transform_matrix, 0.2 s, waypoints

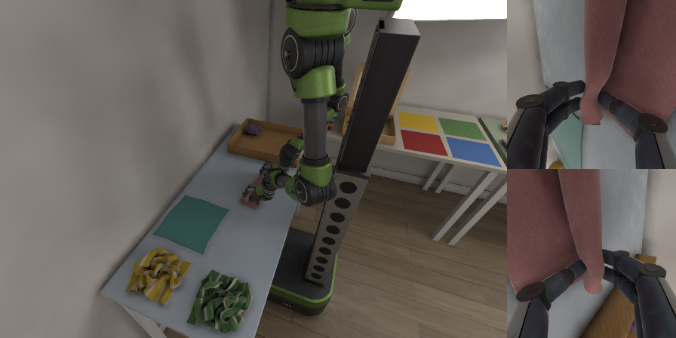R 294 -96 835, 78 -8 -62, 61 -6 79, 12, tips 0 -14 145, 12 15 147, -12 15 147. L 314 94 836, 78 -7 -62, -62 6 -78, 14, tips 0 15 145, 12 -15 146, -12 -16 147. Base. Camera -20 869 1760, 27 -70 -66, -93 -36 0
right matrix: 0.096 0.613 0.785 0.294 0.995 -0.057 -0.077 -0.096 -0.002 0.788 -0.615 0.835; gripper: 0.012; thumb: 0.000 -0.014 0.145; index: 0.012 0.015 0.147; middle: -0.012 0.015 0.147
left matrix: -0.095 -0.618 0.781 0.314 -0.995 0.062 -0.072 0.094 -0.004 -0.784 -0.621 0.836; gripper: 0.014; thumb: 0.000 0.015 0.145; index: 0.012 -0.015 0.146; middle: -0.012 -0.016 0.147
base: 0.000 0.000 0.000

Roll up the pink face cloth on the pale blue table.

right matrix: 0.100 0.637 0.764 0.293 0.995 -0.060 -0.080 -0.096 -0.005 0.768 -0.640 0.836; thumb: 0.000 -0.016 0.145; middle: -0.012 0.014 0.146
left matrix: -0.104 -0.642 0.760 0.313 -0.995 0.067 -0.079 0.095 -0.001 -0.764 -0.646 0.837; gripper: 0.011; thumb: 0.000 0.014 0.144; index: 0.012 -0.013 0.145; middle: -0.012 -0.014 0.146
